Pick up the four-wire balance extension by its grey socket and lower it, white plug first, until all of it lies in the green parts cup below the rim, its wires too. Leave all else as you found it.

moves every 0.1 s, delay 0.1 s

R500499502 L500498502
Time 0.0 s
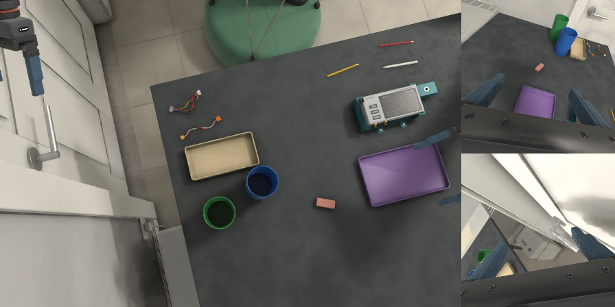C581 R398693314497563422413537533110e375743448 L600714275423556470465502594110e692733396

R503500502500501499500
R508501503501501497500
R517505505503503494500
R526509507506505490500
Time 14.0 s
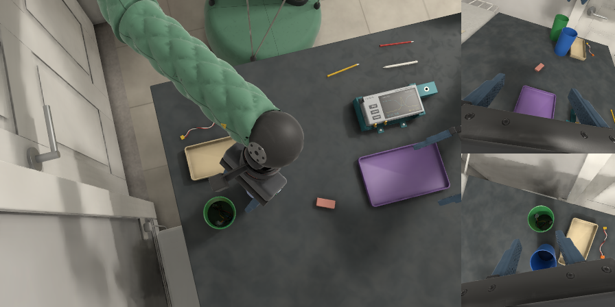C581 R503708264475591466430507571059e436685378 L600714275423556470465502594110e692733396

hold
hold
hold
hold
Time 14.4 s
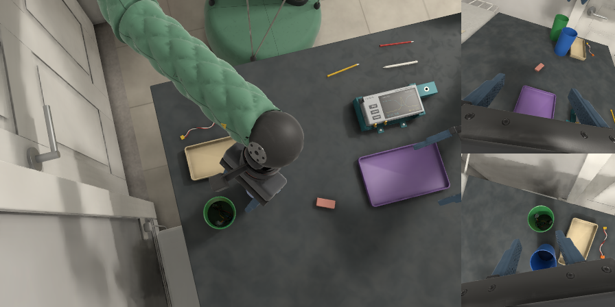C581 R503708264475591466430507571059e436685378 L600714275423556470465502594110e692733396

hold
hold
hold
hold
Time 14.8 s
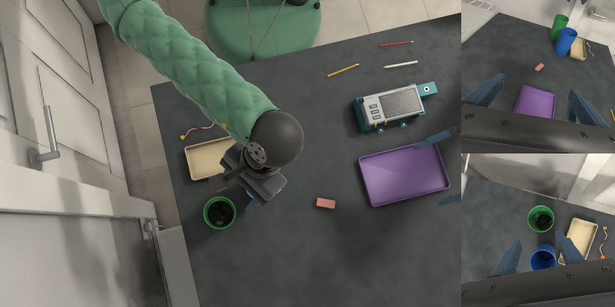C581 R503708264475591466430507571059e436685378 L600714275423556470465502594110e692733396

done
